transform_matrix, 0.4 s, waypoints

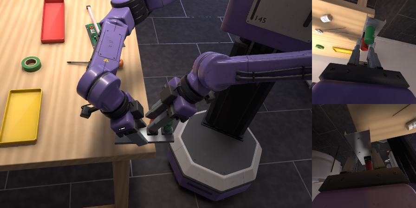R 557 -240 87, -24 41 -88, -87 -50 0, 43. L 536 -218 132, 33 -48 -81, 82 57 -1, 26. Camera 942 -84 711, -61 -20 -77, -41 91 9
right matrix: 0.440 -0.866 -0.237 0.557 -0.764 -0.500 0.408 -0.240 -0.472 0.002 -0.881 0.087; gripper: 0.043
left matrix: -0.470 0.820 0.327 0.536 0.661 0.573 -0.485 -0.218 -0.585 -0.011 -0.811 0.132; gripper: 0.026

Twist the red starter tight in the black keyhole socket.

right matrix: 0.439 -0.867 -0.237 0.557 -0.764 -0.499 0.409 -0.240 -0.473 0.002 -0.881 0.087; gripper: 0.033
left matrix: -0.470 0.820 0.327 0.528 0.661 0.573 -0.484 -0.208 -0.584 -0.012 -0.811 0.146
